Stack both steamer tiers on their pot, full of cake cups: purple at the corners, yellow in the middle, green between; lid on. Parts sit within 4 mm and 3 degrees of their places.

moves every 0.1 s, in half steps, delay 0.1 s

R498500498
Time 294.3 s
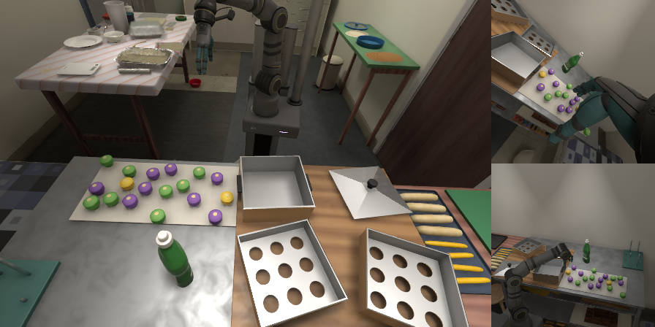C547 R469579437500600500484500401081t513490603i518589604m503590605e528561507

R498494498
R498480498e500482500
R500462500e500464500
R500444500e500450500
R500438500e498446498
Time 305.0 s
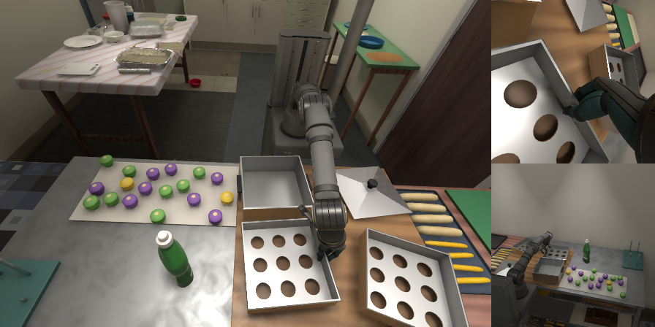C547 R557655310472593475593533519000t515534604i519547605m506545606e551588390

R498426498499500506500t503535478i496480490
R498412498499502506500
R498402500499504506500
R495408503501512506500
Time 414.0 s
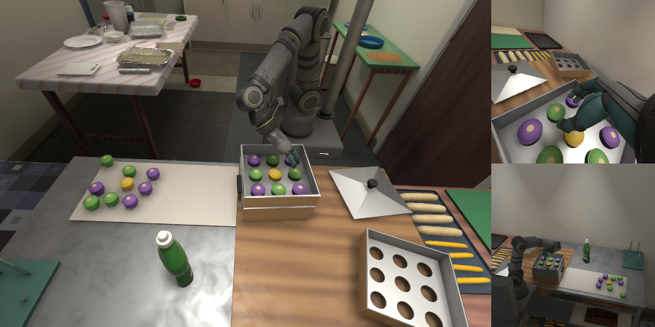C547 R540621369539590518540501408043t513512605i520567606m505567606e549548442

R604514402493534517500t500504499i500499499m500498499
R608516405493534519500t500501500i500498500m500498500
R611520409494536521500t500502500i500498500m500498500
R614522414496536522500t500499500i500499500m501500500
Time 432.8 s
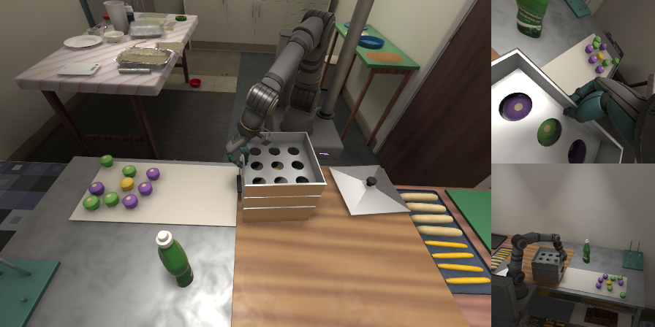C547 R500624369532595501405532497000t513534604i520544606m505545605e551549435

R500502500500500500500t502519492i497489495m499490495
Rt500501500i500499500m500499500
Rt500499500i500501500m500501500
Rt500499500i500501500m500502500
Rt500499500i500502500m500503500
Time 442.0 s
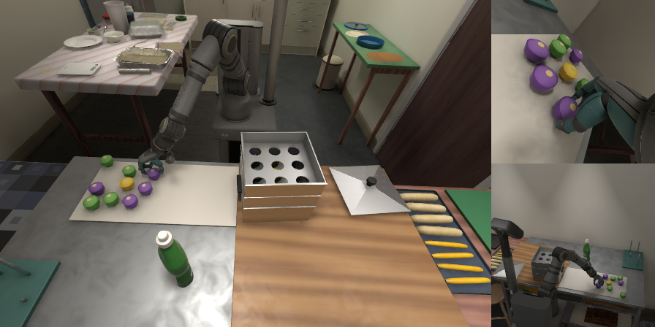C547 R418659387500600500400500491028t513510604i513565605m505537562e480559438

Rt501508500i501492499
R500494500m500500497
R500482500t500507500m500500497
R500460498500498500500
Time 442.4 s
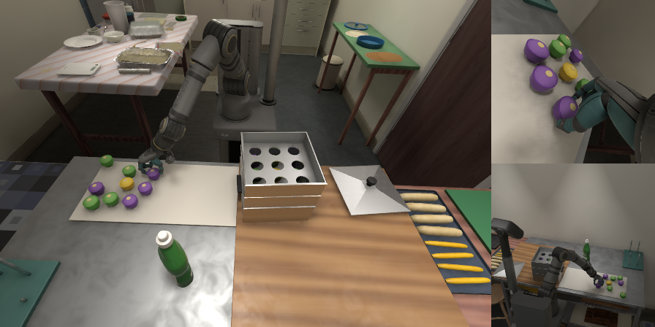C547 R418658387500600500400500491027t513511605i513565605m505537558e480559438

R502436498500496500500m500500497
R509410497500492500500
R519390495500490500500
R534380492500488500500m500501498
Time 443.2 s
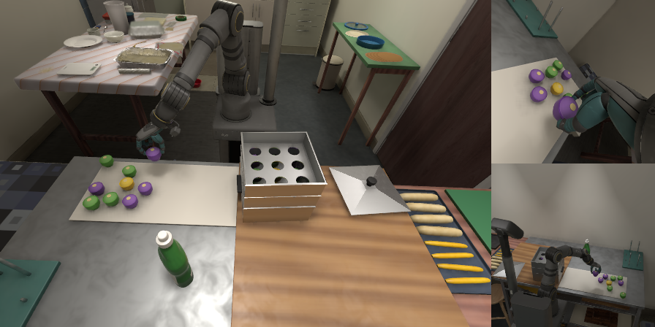C547 R430626384500600500402500479028t512511605i513565605m505538554e486549457

R617438469502480500500
R623452468500480498500
R627460467500480498500
R630464465500480498500
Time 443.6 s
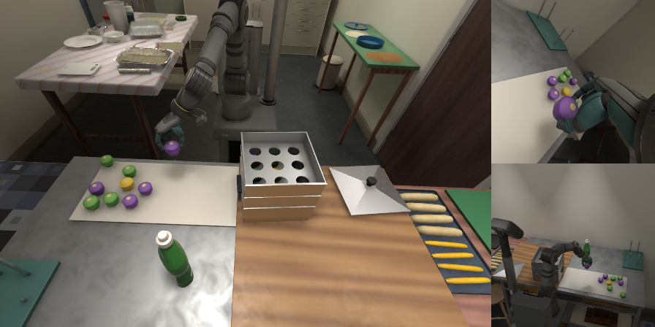C547 R450617379500600500405500468028t512511605i513565605m505538554e490547463

R630464465500478500500
R630464465500478500500
R629466467500478500500
R629466467500478498500
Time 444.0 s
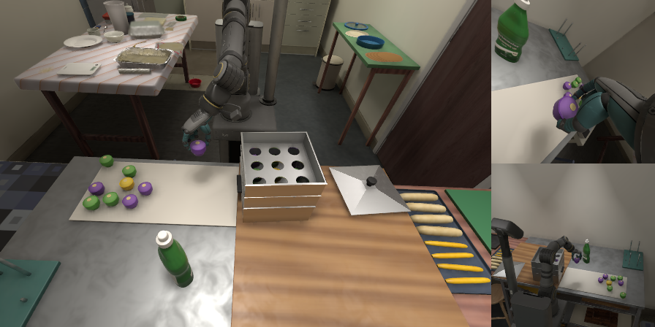C547 R472611373499600500410499457028t512511605i513565605m505538554e493547464

R629466467500478498500
R629466467500478498500
R629466467500478500500
R630466465500478500500
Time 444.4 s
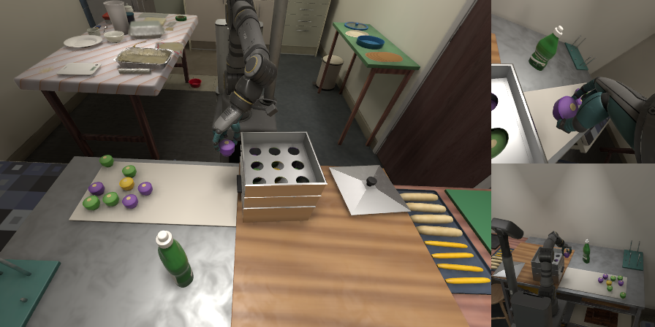C547 R493605368500600500416500446028t512511605i513565605m505538554e495548460

R630466465500480500500t501507499
R630466465500480498500
R629466467500480498500
R629472467500480498500
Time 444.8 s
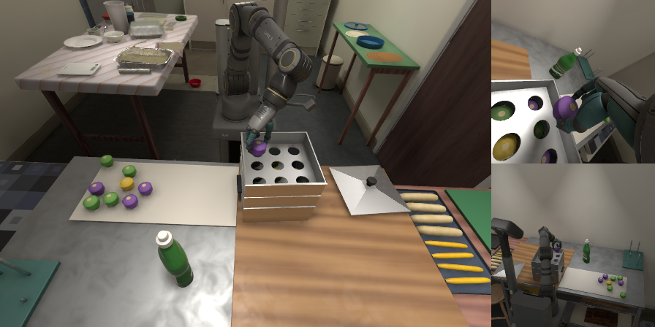C547 R515600362500600500423500437028t513511604i513565605m505538554e500551452

R629482467500482500500
R625506469498484500500
R617536469498484500500
R595564476498486500500
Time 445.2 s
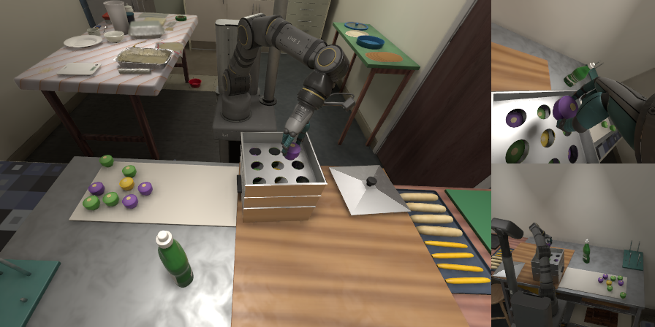C547 R536599357500600500429500429028t513511604i513565605m505538554e509557443

R566584483500488500500e521530469
R536582492500490498500
R513568496
R502544498
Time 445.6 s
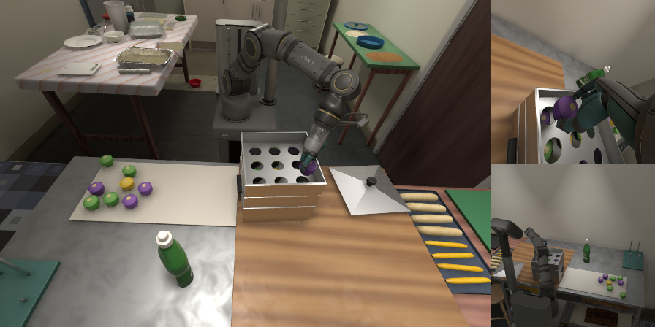C547 R545612355500600500434500425028t513511604i513565605m505538554e512561438

R500524500
R498510500
hold
hold
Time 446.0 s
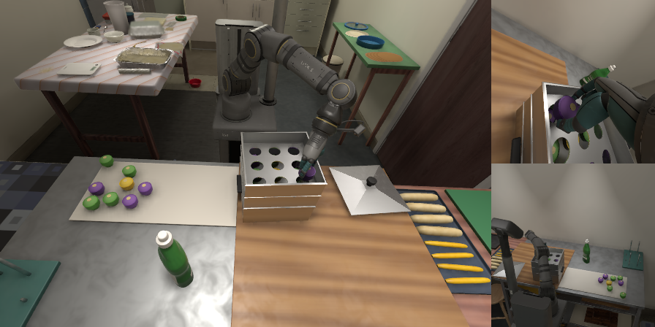C547 R545616355500600500434500425028t513511604i513565605m505538554e512561438

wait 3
R496500499
hold
hold
R496498499
hold
hold
R498510500
R498522500
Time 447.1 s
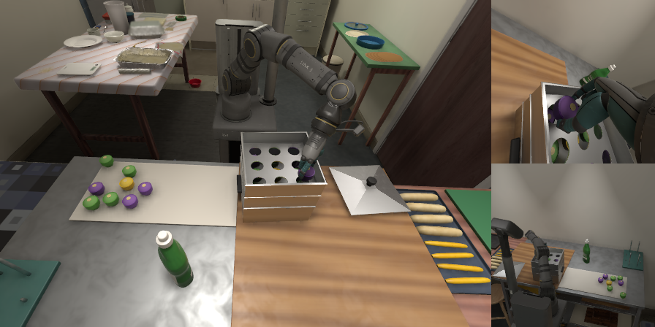C547 R545616355500600500434500425028t513511604i513565605m505538554e511561438

R498530500
R496532499
R496528499
R496524499
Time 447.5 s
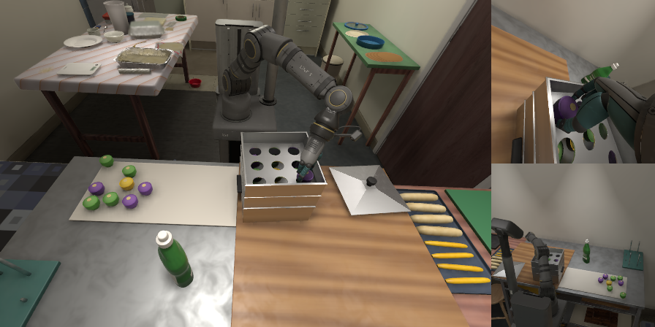C547 R545621355500600500434500425028t513511604i513565605m505538554e512562437

R498514500
hold
hold
hold
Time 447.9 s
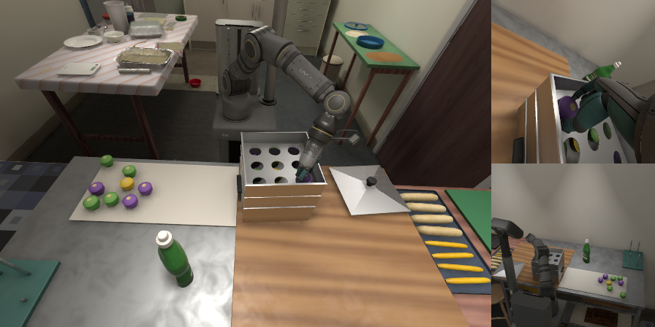C547 R545623355500600500434500425028t513511604i513565605m505538554e512562437

Rt501505500i500495500
Rt500502500i500498500
Rt500499500i500501500
Rt500499500i500501500
Rt500498500i500502500
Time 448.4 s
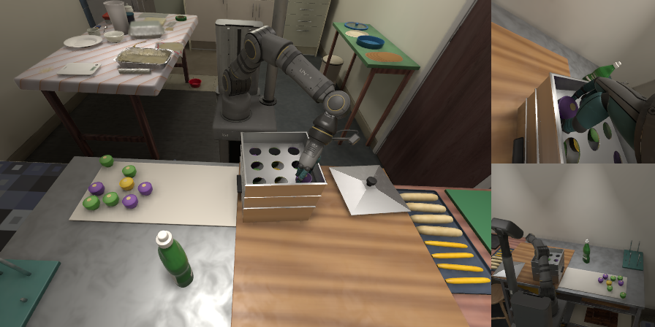C547 R545623355500600500434500425030t513510604i513566605m505538554e512562437

Rt500497500i500502500
Rt500495500i500506500m500500501
Rt500496500i500506500m500499504
Rt500498500m500500505
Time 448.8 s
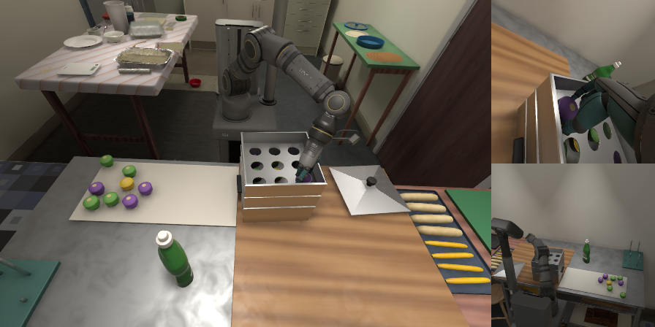C547 R545623355500600500434500425036t513505604i513571605m505537555e512562437

Rm500500505
R498496500i500501500m500500504
R498480500m500499503
R496460499
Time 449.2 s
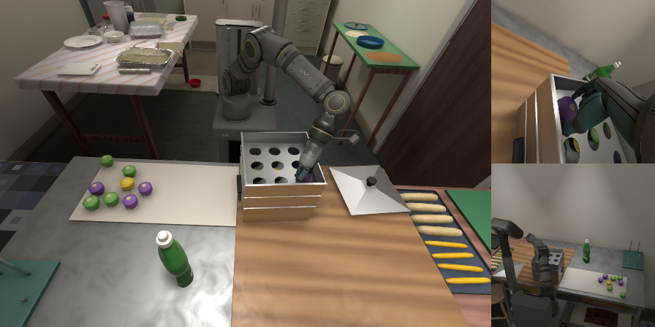C547 R545622355500600500434500425038t513505604i513573605m505537561e512562437

R492430501m500500501
R481410503
R446412507500504500500
R407428513500508500500
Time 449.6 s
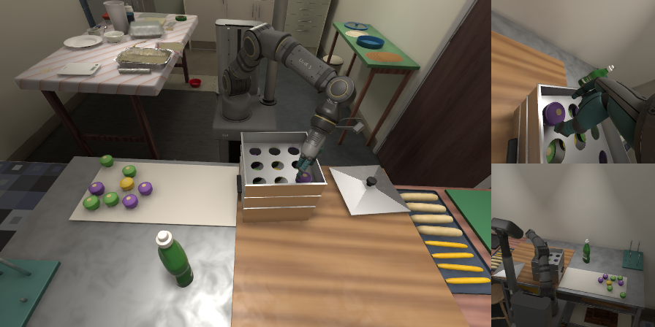C547 R542610355500600500434500425038t513505604i513573605m505537562e510559440

R376456515500510500500
R359480517500512500500
R355500516500514500500
R353510516500514500500
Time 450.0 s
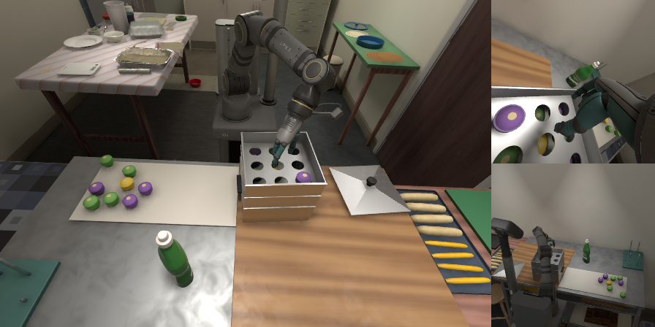C547 R521605358500600500429500429038t513505604i513573605m505537562e501553448

R355518516500514500500
R353520518502514500500
R355524518502516500500
R355526516500516500500
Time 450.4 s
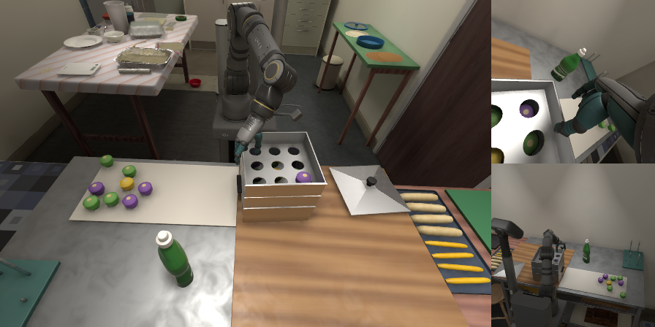C547 R497608360501600500424501435038t513505604i513573605m505537562e496549455

R355528516500518502500
R357528516500518502500
R357532516500516500500
R359534517500516500500
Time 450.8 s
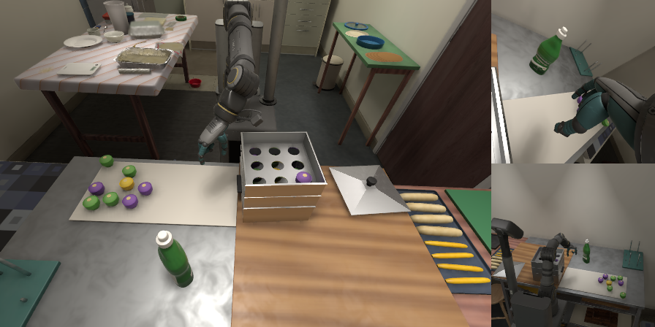C547 R473613363500600500418500443038t513505604i513573605m505537562e492549457

R359538517500516500500
R362542515500516502500
R362548515500516502500
R363552515500516500500
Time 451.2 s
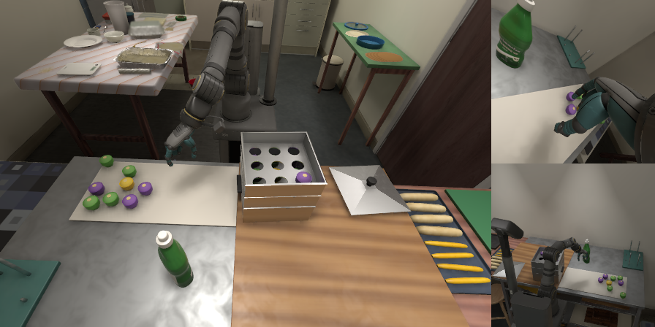C547 R450620365500600500413500451038t513505604i513573605m505537562e488550454

R367560516500516500500
R372568515500514500500
R380580514500512502500
R390590512500512502500e452536449
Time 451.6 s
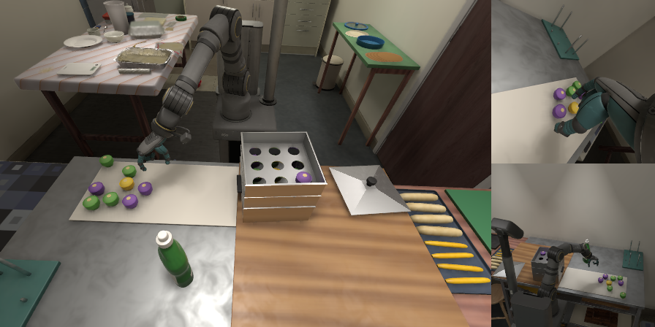C547 R429630368501600500409501458038t513505604i513573605m505537562e482554447

R413596510500510502500
R438596508500510500500
R465582504
R481562503
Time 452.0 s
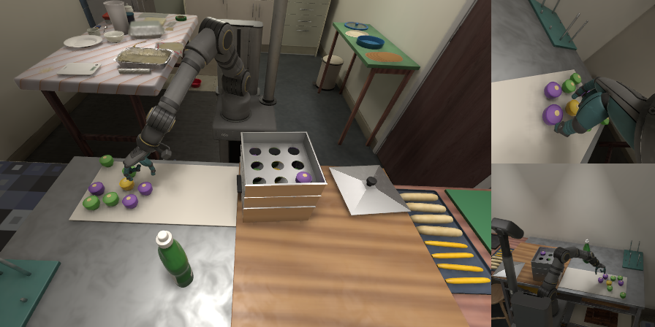C547 R417646369500600501407501464038t513505604i513573605m505537562e476560439

R494538501
hold
hold
hold
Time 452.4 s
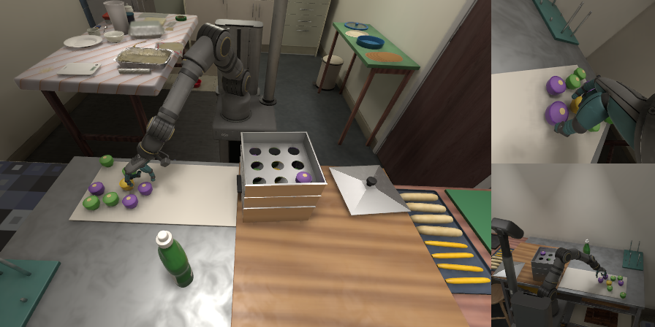C547 R416651369500600500407500464038t513505604i513573605m505537562e476562436

hold
hold
hold
R500500498
R502500498
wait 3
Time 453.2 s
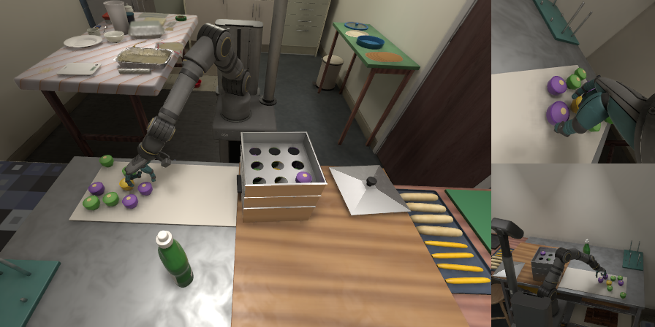C547 R416651369500600500407500464038t513505604i513573605m505537562e476562436

R500514500
R500528500
R500538500
R500538502
R500530500
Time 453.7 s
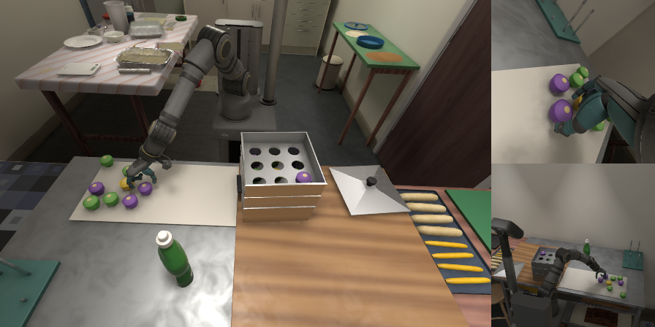C547 R416655369500600500407500464038t513505604i513573605m505537562e476564434

R500520500
hold
hold
hold
